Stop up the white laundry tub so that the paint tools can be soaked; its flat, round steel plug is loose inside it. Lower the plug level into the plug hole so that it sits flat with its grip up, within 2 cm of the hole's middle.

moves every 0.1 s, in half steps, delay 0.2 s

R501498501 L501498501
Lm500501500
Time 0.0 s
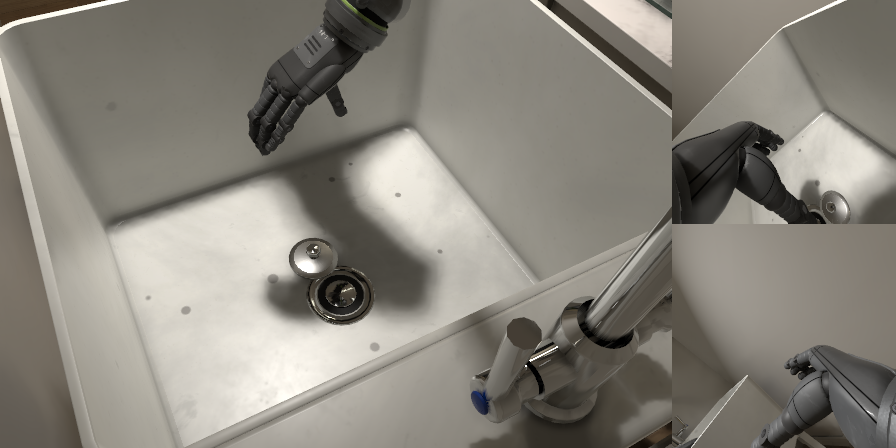C552 R420591480550499413413500450081t513490603i518589604m503590605r489590602l476588586e451641576 L496609368500600500590500544081t513510603i518411604m503410605r489410602l476412586e491517425

Li498500500m500516499r500509501l500502501
Li497500500m500537488r500536496l502520506
Li496500500m501546468r502553473l505545497
Lm502534464r502542457l506550473
Li498500500m501514475r502518464l503530461
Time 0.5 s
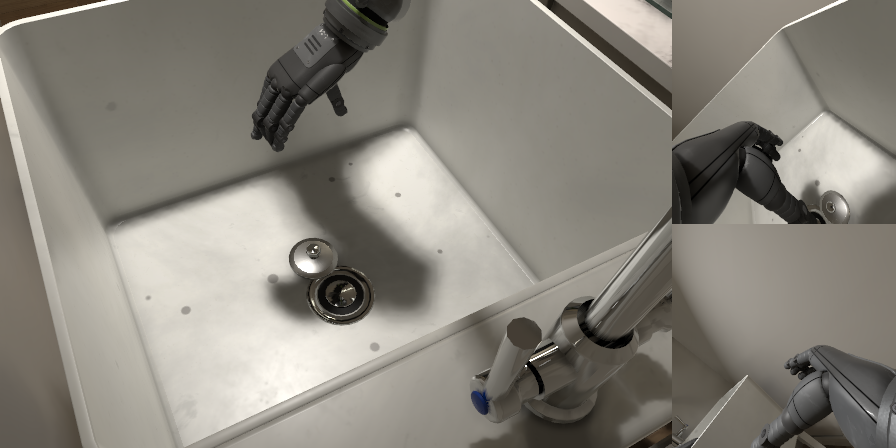C552 R420591480550499413413501450081t513490603i518589604m503590605r489590602l476588586e451641576 L496609369500600500590500544072t513510603i515411604m503440598r489437601l478426591e491517425

Ll501509472
Lm500501495l500499488
Lm500500496r500500496l501500495
R501494501 L501494501r500499496
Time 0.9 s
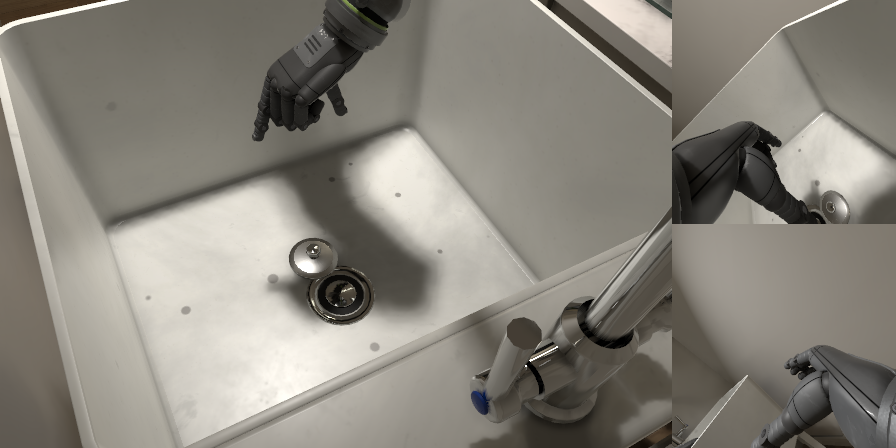C552 R420591480550499413413501450081t513490603i518589604m503590605r489590602l476588586e451641576 L496608369500600500590500544061t513511603i513411604m505463566r491467560l482468554e491517425

R501480501e499482499 L501480501e500482500
R501462501e499464499 L501462501e500464500
R503448500e500448500 L503448500e499450499
R503446500e503444500 L503448500e499446496
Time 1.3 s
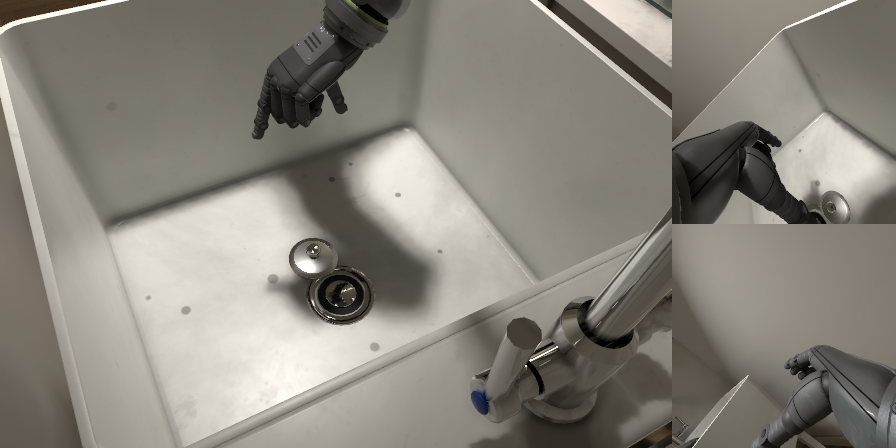C552 R420589480550499414413501450081t513490603i518589604m503590605r489590602l476588586e451641576 L496607369500600500590500544061t513511603i513411604m505463563r492466556l482467550e491517425

R503458500e503456500 L500458500e499458496
L500476500
hold
hold
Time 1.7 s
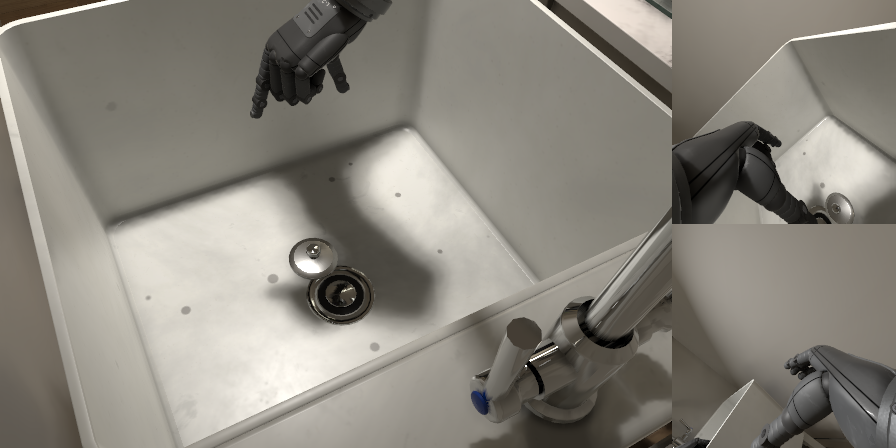C552 R420582480550499413413500450081t513490603i518589604m503590605r489590602l476588586e451633576 L496600368500600500590500544061t513511603i513411604m505463563r492466556l482467550e491509425

hold
L503506503494506500500t500498501i500502501
L504518502492512500500t500493501i500507501
L504534502486520500500t500494501i500506501
L506546500482528498500t500488503i500511503m500500498r500500499l500500499
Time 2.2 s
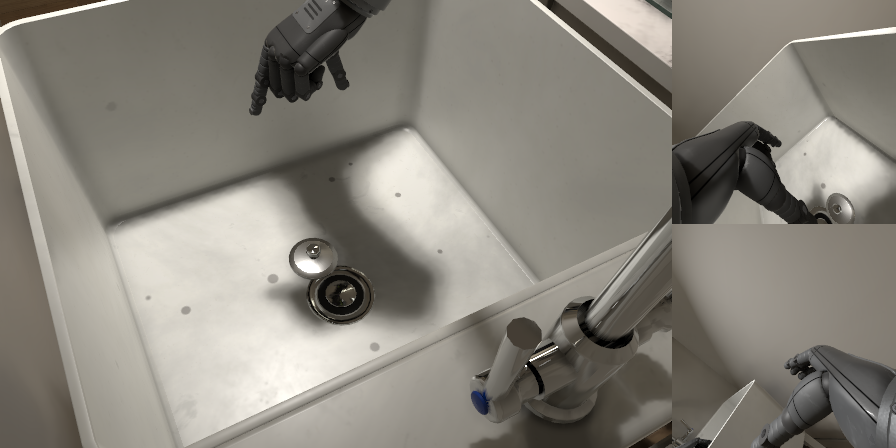C552 R420581480550499413413501450081t513490603i518589604m503590605r489590602l476588586e451632576 L496599368500600500590500543060t513510603i513412604m505463563r492466556l482467550e491508425

L507556502476534498500t500501500i500502500m501500500r500501500l500499500
L508564503472538497500t500498499i500507499r500500501
L510570504470540498500t500495499m500500501r500500501l500500501
L510574504469542496500t500491499i500504498
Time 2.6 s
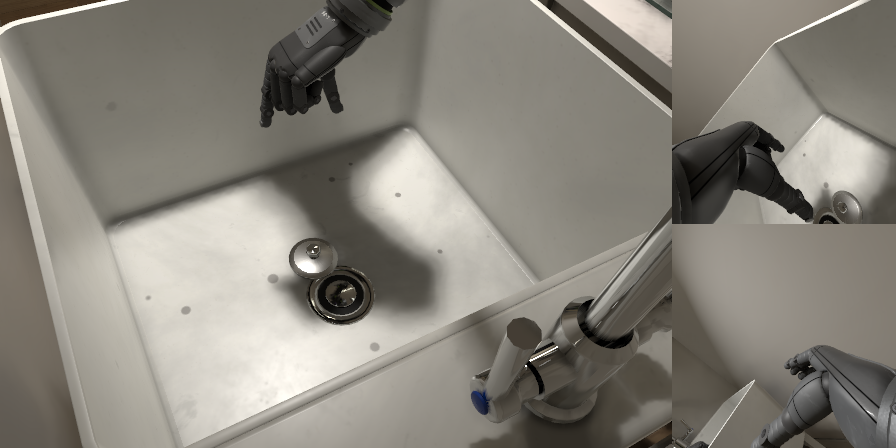C552 R420581480550499413413501450081t513490603i518589604m503590605r489590602l476588586e451632576 L496605368500600491595503531046t513501606i513421607m505463562r492466555l482467549e492510420

L511578503469542496500t500490500i500502500
L513580505469542496500t500497500i500506500r500500499
L513586505469542496500t500497500i500505500e517560425
L515590507470540498500t500498500e537558420
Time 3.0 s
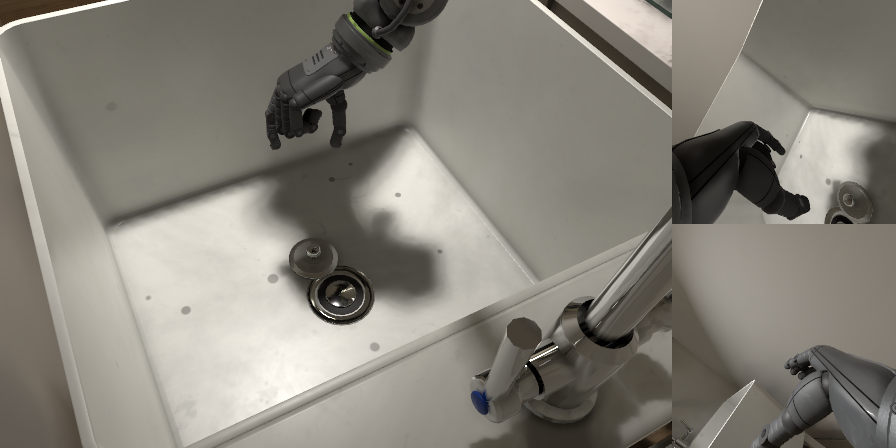C552 R420581480550499413413501450081t513490603i518589604m503590605r489590602l476588586e451632576 L498617368498597475599504509036t513494605i513427605m505463563r492466556l482467550e493516410

L515592507473538498500t500497500e543564420
L517590509476532498500t500493499i500509499m500500499l500500499e548564426
L517578509482524498500t501482498i502520497m500500497r500500498l500500498e551554438
L515562507487516498500t500501500i500498500m500501500r500500501l501500500e545544452
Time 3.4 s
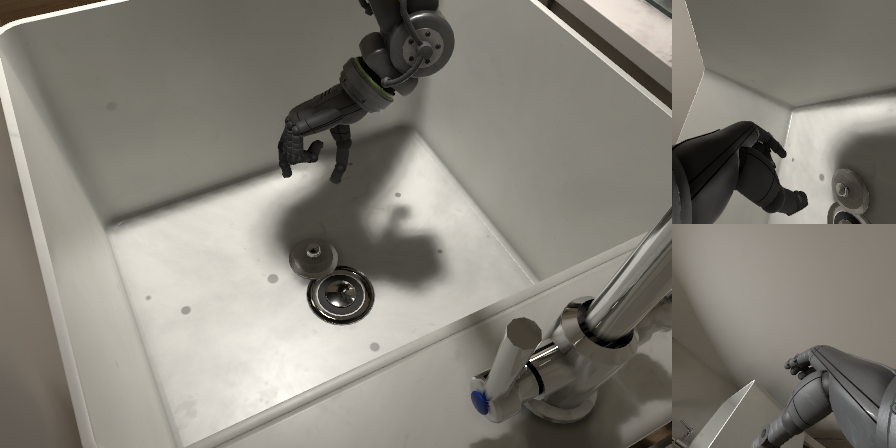C552 R420581480550499413413501450081t513490603i518589604m503590605r489590602l476588586e451632576 L499629368493592463599503489031t513491605i513432605m505463563r492466555l482467550e497525398

L511538506m500500501r500500501l500500501
Ll500500501
L503506503
Lt500501500
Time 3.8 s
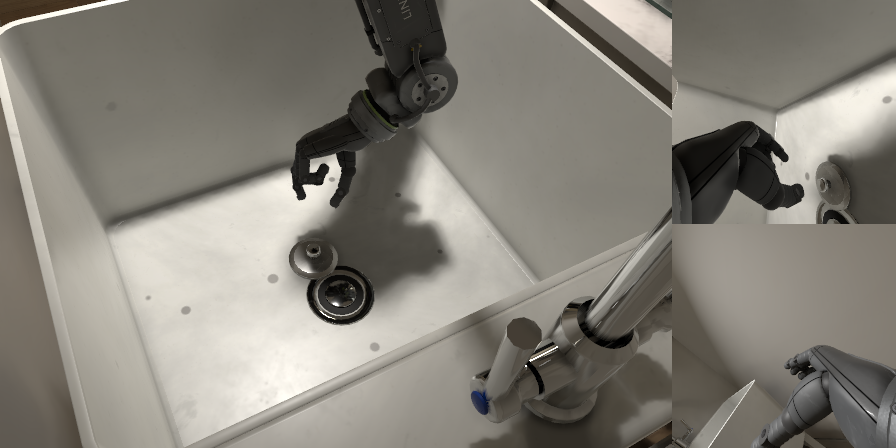C552 R420581480550499413413500450081t513490603i518589604m503590605r489590602l476588586e451632576 L501641369489588455597500476023t513486604i513436605m505464562r492467555l482467550e503533389

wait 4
L501498501
hold
hold
L500514494t500497500i500503500
L499532487t500494500i500505500m500500498r500500498l500500498
L498554477t500499500i500501500m500500501r500499500l501500500
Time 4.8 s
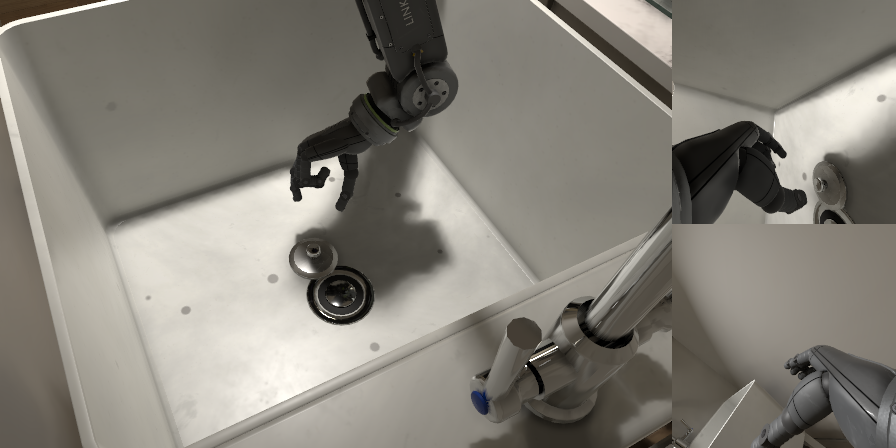C552 R420581480550499413413501450081t513490603i518589604m503590605r489590602l476588586e452632576 L502642369489588455597500475029t513489605i513432605m505463562r492466556l482467550e504534389

L496566470t500495500i500504500m500500499r500500499l500500499
L495566469t500499500i500501500m500500501r500500501l500500501
L495558472t500496500i500504500m500500499r500500499l500500499
L496546479t500499500i500501500m500500501r500500501l500500501
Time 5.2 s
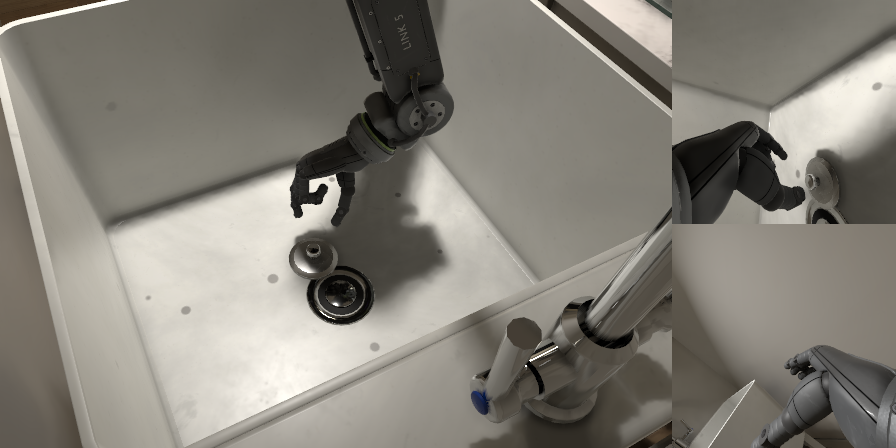C552 R420581480550499413413501450081t513490603i518589604m503590605r489590602l476588586e451632576 L501648367488588455597500475024t513486605i513436605m505463562r492466555l482467550e505540386

L499534484t500496499i500504499m500500499r500500499l501500500
L499520490t499500500i499500500m500500501r500500501l500500501
Li500499500
Lt500502500
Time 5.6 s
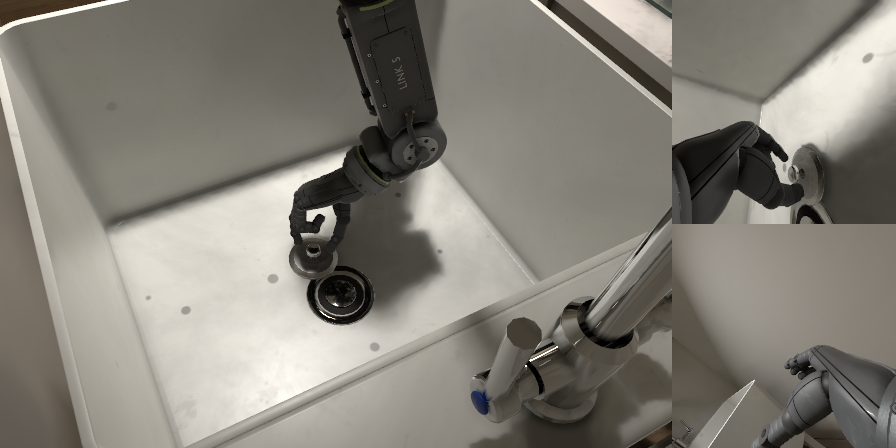C552 R420581480550499413413501450081t513490603i518589604m503590605r489590602l476588586e451632576 L500658362488588455597500475018t513482604i513439605m505463562r492466555l482467550e506548382

Lt500498500i500502500
Lt500495500i500504500
hold
Lt500496500i500504500
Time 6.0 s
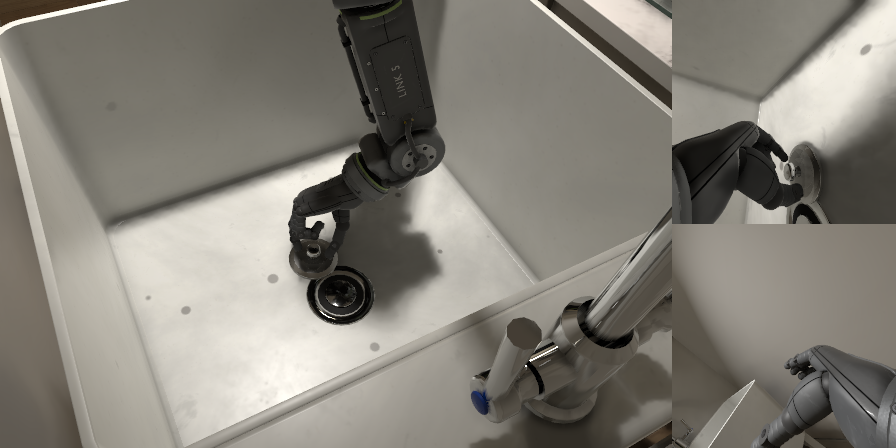C552 R420581480550499413413501450081t513490603i518589604m503590605r489590602l476588586e452632576 L500659361489588455597500475018t513482604i513439605m505464562r492466556l482467550e507549382

Lt500496500i500504500
Lt500496500i500504500
Lt500496500i500504500
Lt500501500i500502500
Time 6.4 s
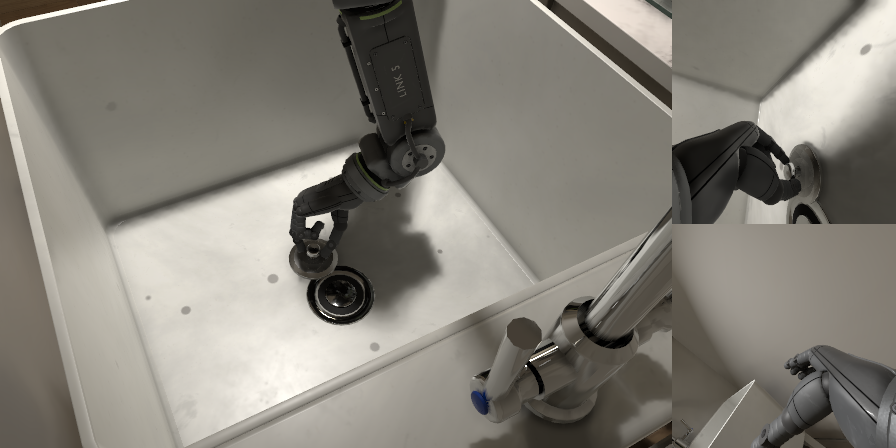C552 R420581480550499413413501450081t513490603i518589604m503590605r489590602l476588586e452632576 L500659361489588455597500475011t513477604i513444605m505464562r492466556l482467550e507549382

Lt500496499i500504499m500500499r500500499l501500499
Lm500500498r500500498l501500498
L501498501t501494499m500500497r500500497
L501490501m500500497l500500498
L501480501i501504499r500500498
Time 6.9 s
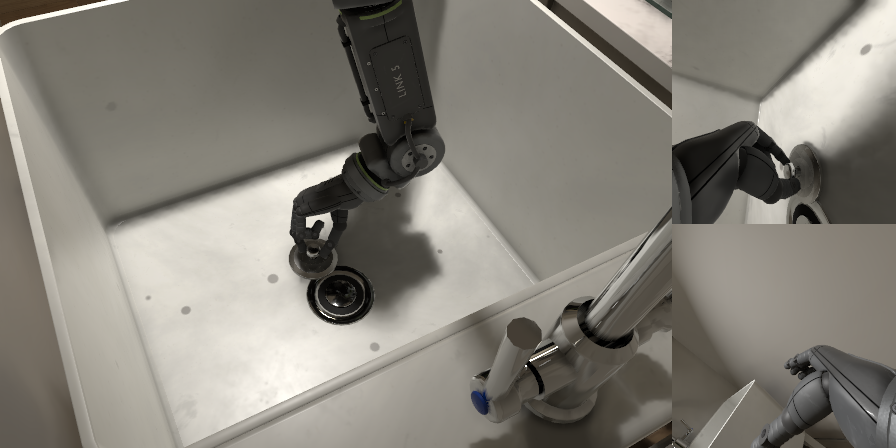C552 R420581480550499413413501450081t513490603i518589604m503590605r489590602l476588586e452632576 L500659361489588455597500475009t512476605i513446605m505463561r492466554l482467549e507549382

L500470503t500495499m500500498r500499498l500499498
L500462503
L500458503
L500458500
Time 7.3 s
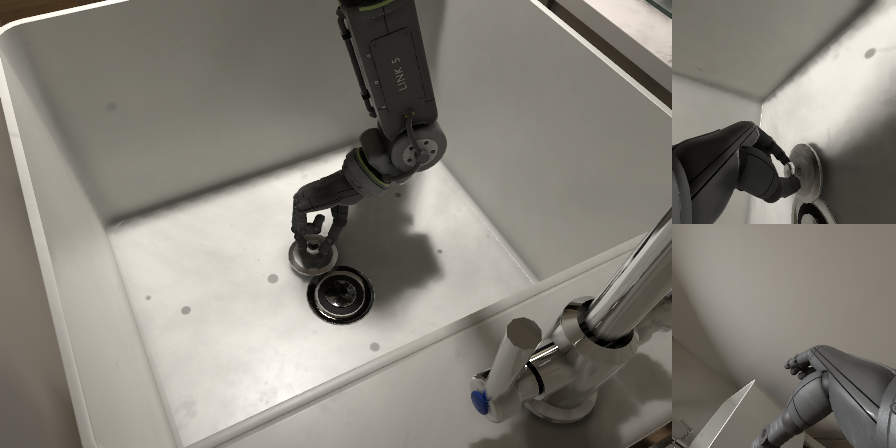C552 R420581480550499413413501450081t513490603i518589604m503590605r489590602l476588586e452632576 L500656361489588455597500475008t513475605i513445605m505463558r492466551l482466547e506547383

L501470501
hold
hold
hold
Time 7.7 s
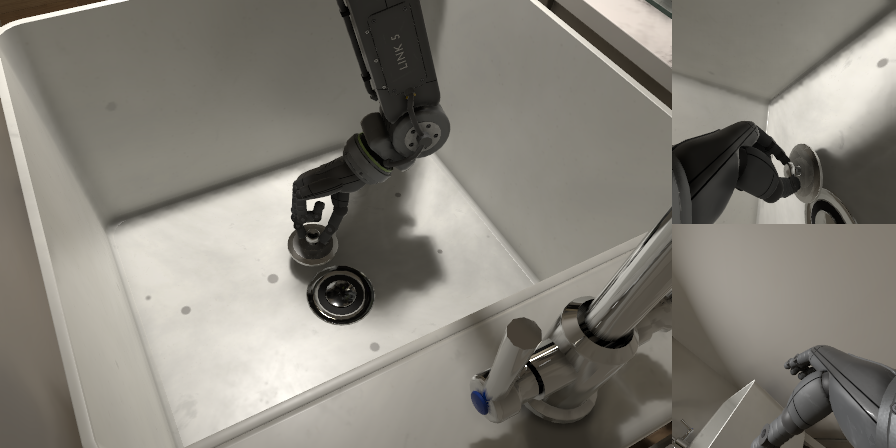C552 R420581480550499413413501450081t513490603i518589604m503590605r489590602l476588586e452632576 L500651362488588455597500475008t513475605i513445605m505463558r492466551l482466546e505542385

hold
L507498490
L516498479501500501500
L529500461
L538502450
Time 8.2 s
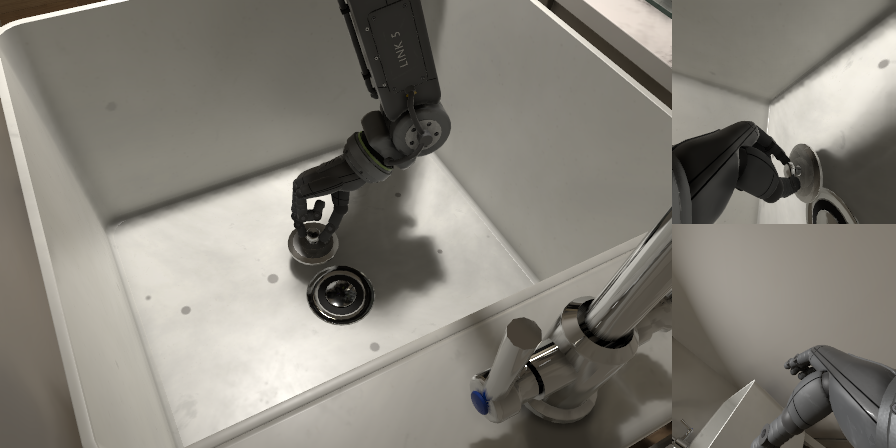C552 R420581480550499413413501450081t513490603i518589604m503590605r489590602l476588586e452632576 L500650361488588455597500475008t513475605i513445605m505463558r492466551l482466546e505542385

L542512443
L541522444
L534530454
L525534468499498499500
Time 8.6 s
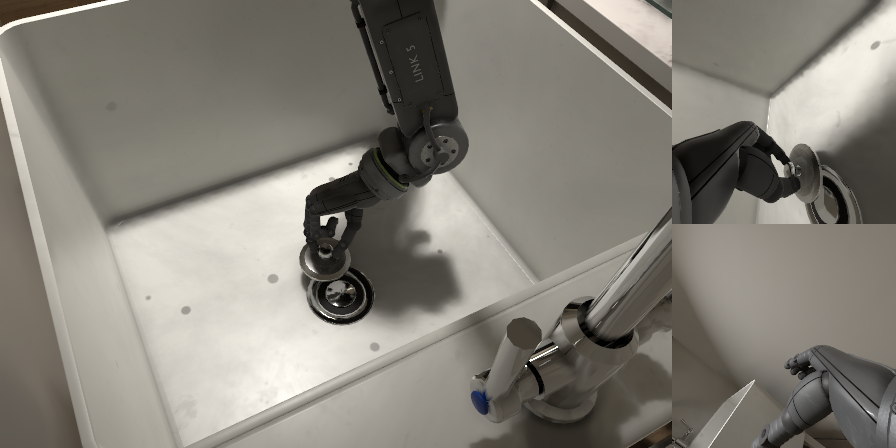C552 R420581480550499413413501450081t513490603i518589604m503590605r489590602l476588586e451632576 L505651354488589455597501475008t513475605i513445605m505463558r492466551l482466546e508544383

L516532482
L509528492e519524491
L503520497
L501514501
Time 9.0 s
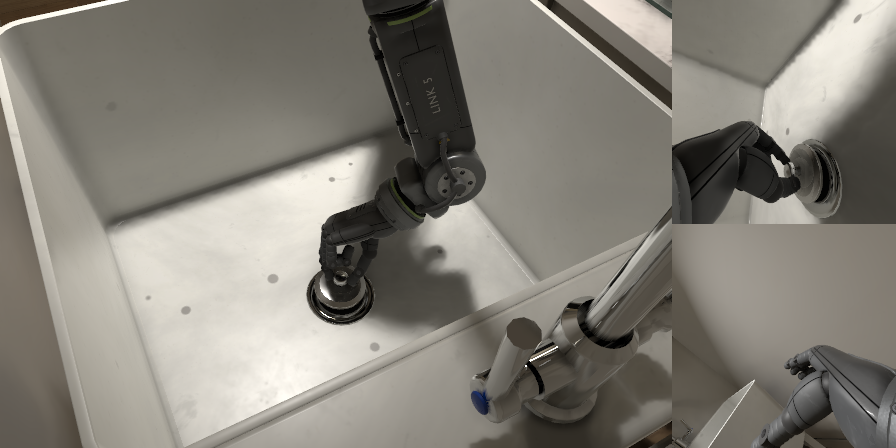C552 R420581480550499413413501450081t513490603i518589604m503590605r489590602l476588586e451632576 L510656348488589455597500476008t513475605i513445605m505463558r492466551l482466546e512550380

hold
L501502501
hold
hold
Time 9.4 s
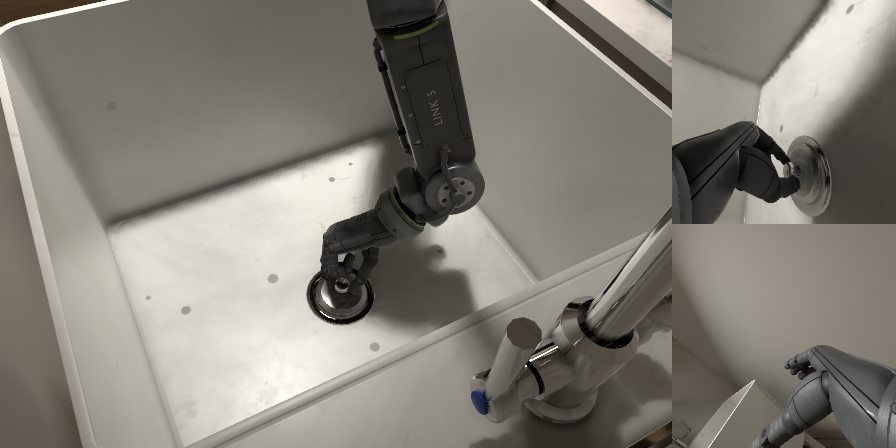C552 R420581480550499413413501450081t513490603i518589604m503590605r489590602l476588586e451632576 L510659348489589455597500476008t513475605i513445605m505463558r492466551l482466546e514552379

Lt500497499i500504499
L500500500t500499500i500501500
Lt500501500i500499500
Lt500501500i500499500
Lt500502500i500498500
Lt500503500i500497500
Lt500503500i500497500
Lt501504500i500499500m500500502r500500502l500500501
Lm500500503r500501502l500501502
Lm500500502r500501503l500501502
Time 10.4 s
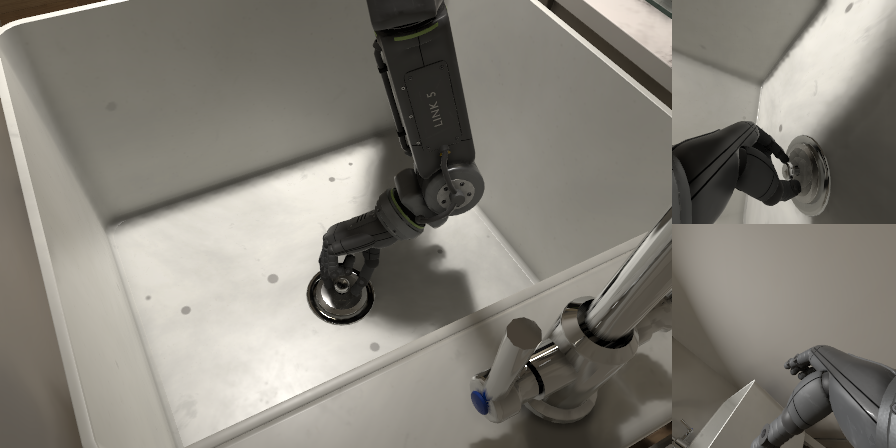C552 R420581480550499413413501450081t513490603i518589604m503590605r489590602l476588586e451632576 L510660348489589455597500476013t512478605i513441605m505463558r492466551l482466546e514553379

Lt500502500i500498500m500500502r500500502l500501502
L501488504t500502500i500497500m500500502
L503478506r500500501l500500501
L503458509t500504500i500497500
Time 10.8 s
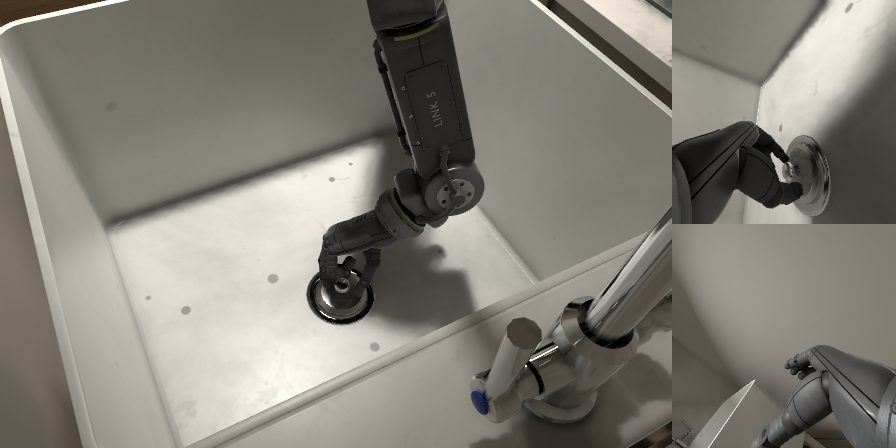C552 R420581480550499413413501450081t513490603i518589604m503590605r489590602l476588586e451632576 L510659348489589455597500476017t513481605i513440605m505464561r492466554l482467549e514553379

L503442509t500502500m500500501
L501416507t500505500i500496500
R500500503 L501398504t500502500i500498500
L500382500t500505500i500495500
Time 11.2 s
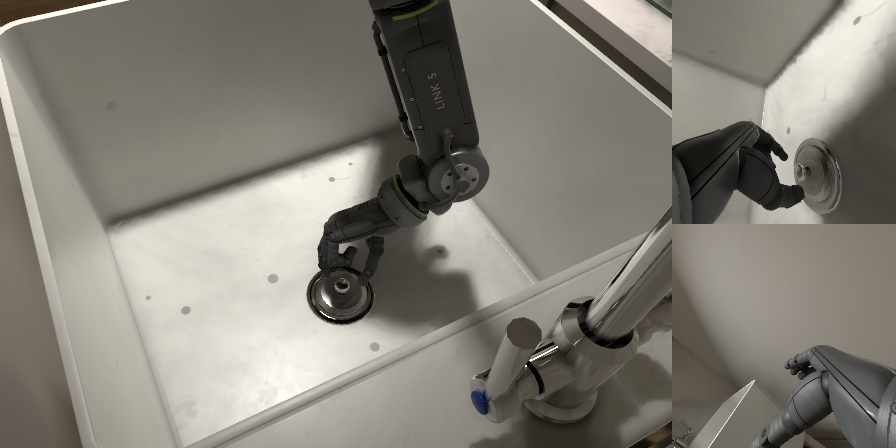C552 R420581480550499413413501450081t513490603i518589604m503590605r489590602l476588586e451632576 L510653349489589455597500476022t513484605i513437605m505464562r492466555l482467549e513549380

L499376496t500502500i500498500e482408548
L497374494t500505500i499496500e492406552
L497376491e513404554
L499384493i500497500e514414553
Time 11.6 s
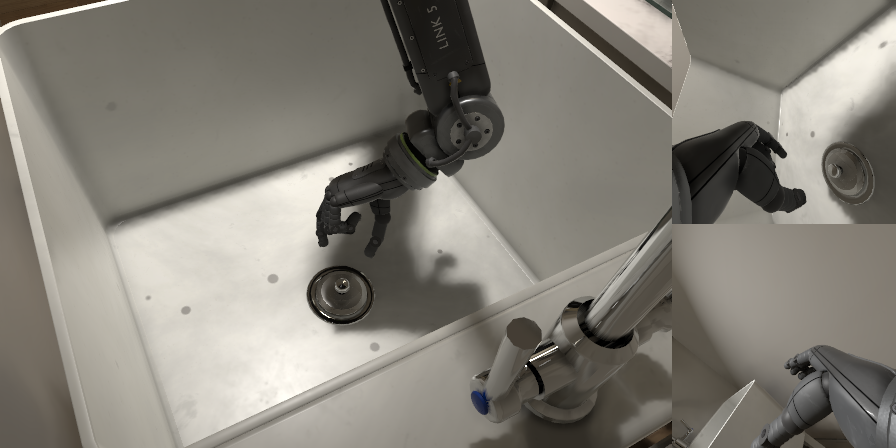C552 R420581480550499413413500450081t513490603i518589604m503590605r489590602l476588586e451632576 L510636348489589455597500476028t512489605i513432605m505464563r492466555l482467549e509536386

L499398493
L500418494
L500438497
L501460499
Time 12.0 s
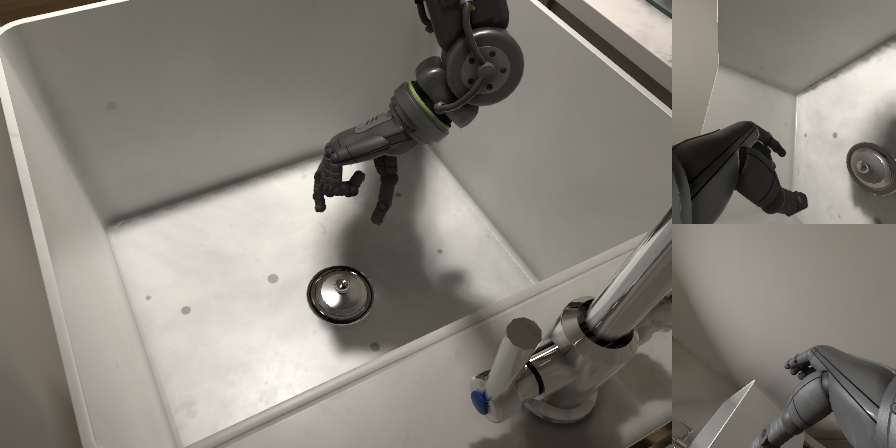C552 R420581480550499414414500450081t513490603i518589604m503590605r489590602l476588586e451632576 L510618347489589455597500476033t512492605i513429605m505464563r492466555l482467549e510522395

hold
L501490501
hold
hold
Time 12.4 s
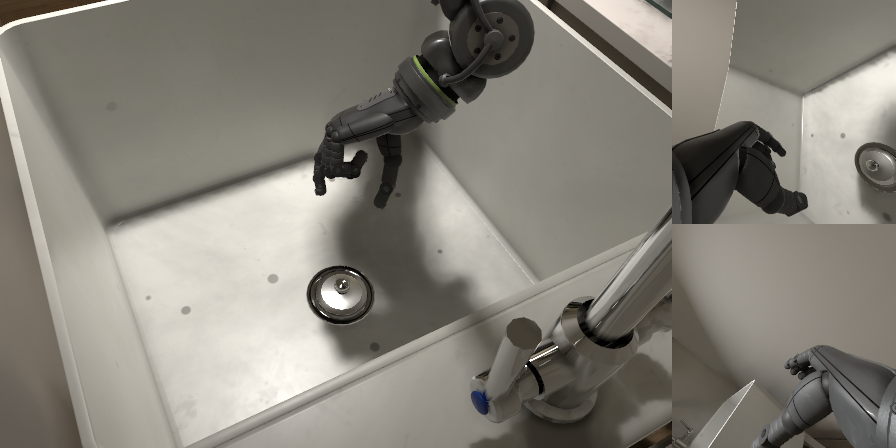C552 R420581480550499413413501450081t513490603i518589604m503590605r489590602l476588586e451632576 L510612347489589455597500476033t512492605i513429605m505464563r492466555l482467549e509518398

hold
hold
hold
hold
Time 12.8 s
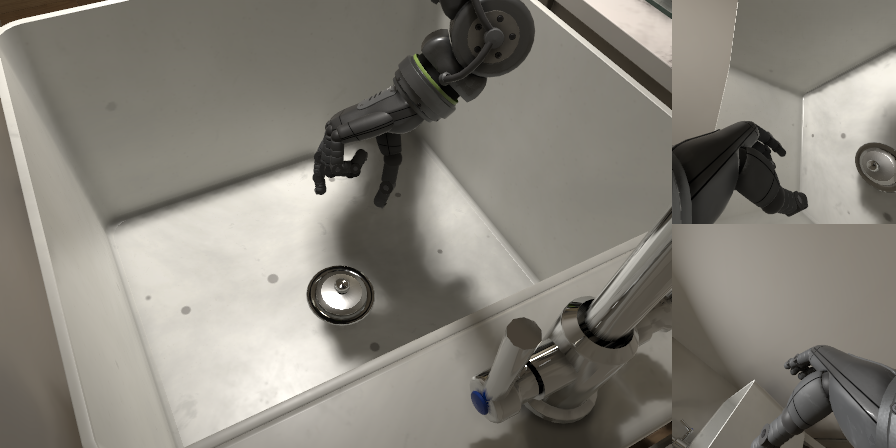C552 R420581480550499413413501450081t513490603i518589604m503590605r489590602l476588586e451632576 L509612347489589455597500476033t512492605i513429605m505464563r492466555l482467549e509518399

hold
hold
hold
hold
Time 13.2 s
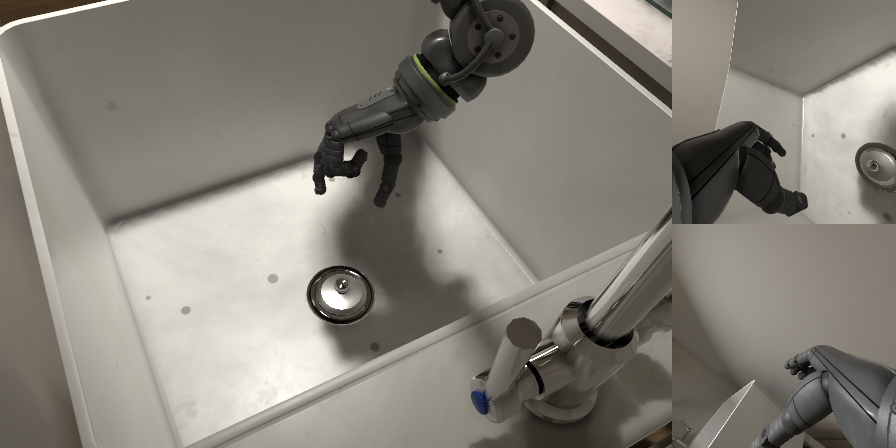C552 R420581480550499413413501450081t513490603i518589604m503590605r489590602l476588586e451632576 L509612347489589455597500476033t512492605i513429605m505464563r492466555l482467549e509518399

done
